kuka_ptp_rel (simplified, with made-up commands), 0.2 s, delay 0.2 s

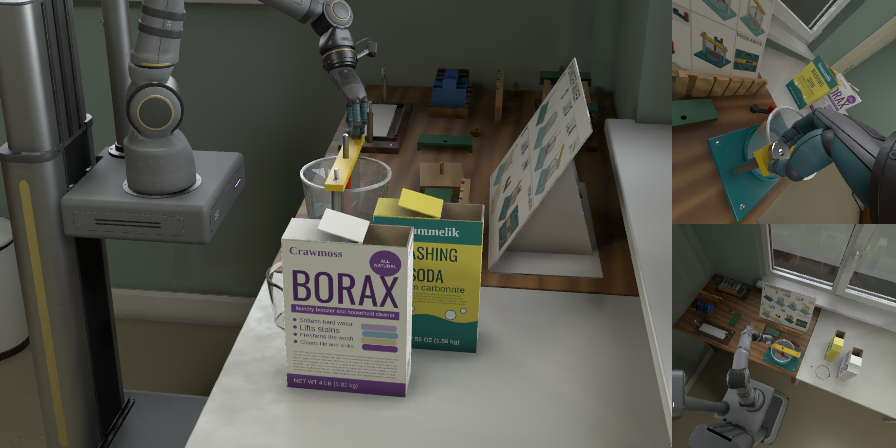R joints -20 4 5 115 -42 66 108, 428 51 175, 1 0 -100, 43 -90 0, 21, tips 9 22 104, 14 55 105, 3 55 105. Torso joints 486. Base. Camera 692 -1731 821, -15 89 -42, 99 16 -1

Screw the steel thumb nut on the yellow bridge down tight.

PTP_REL {A1 -0.16, A2 5.31, A3 -1.22, A4 -6.89, A5 4.35, A6 7.95, A7 9.23}
GRIP(5.7)
